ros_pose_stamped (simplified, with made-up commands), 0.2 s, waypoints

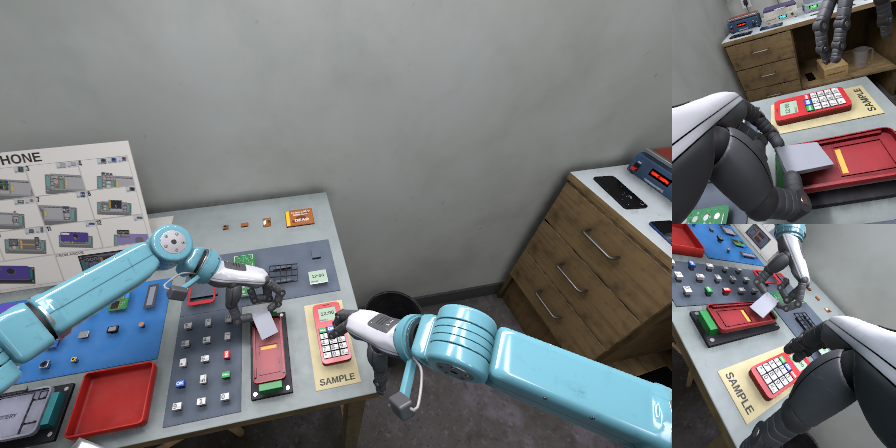R 348 51 908, -11 14 -98, 57 82 6, 96, tips 15 -12 123, 21 106 124, 4 106 125. L 398 252 864, -31 -34 -89, -68 73 -4, 18, tips 17 -23 107, 17 -67 108, 6 -45 62. Base. Camera 119 22 1455, 68 19 -71, 27 -96 0
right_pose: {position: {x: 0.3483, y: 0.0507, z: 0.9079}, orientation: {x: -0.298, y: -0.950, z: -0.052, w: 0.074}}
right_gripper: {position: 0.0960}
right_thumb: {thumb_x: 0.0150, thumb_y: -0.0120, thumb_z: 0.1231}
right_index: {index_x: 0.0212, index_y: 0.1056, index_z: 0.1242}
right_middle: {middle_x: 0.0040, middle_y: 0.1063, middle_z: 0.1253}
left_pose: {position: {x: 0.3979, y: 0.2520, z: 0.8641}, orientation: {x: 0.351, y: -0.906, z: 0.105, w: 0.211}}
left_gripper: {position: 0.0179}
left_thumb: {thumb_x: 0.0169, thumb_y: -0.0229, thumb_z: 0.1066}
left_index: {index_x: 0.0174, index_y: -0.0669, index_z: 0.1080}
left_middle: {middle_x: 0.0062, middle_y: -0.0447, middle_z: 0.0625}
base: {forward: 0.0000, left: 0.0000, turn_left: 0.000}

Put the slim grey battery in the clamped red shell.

left_pose: {position: {x: 0.3976, y: 0.2498, z: 0.8702}, orientation: {x: 0.336, y: -0.928, z: 0.071, w: 0.146}}
left_gripper: {position: 0.0027}
left_thumb: {thumb_x: 0.0170, thumb_y: -0.0250, thumb_z: 0.1057}
left_index: {index_x: 0.0183, index_y: -0.0612, index_z: 0.1059}
left_middle: {middle_x: 0.0061, middle_y: -0.0447, middle_z: 0.0624}
base: {forward: 0.0001, left: 0.0000, turn_left: 0.000}
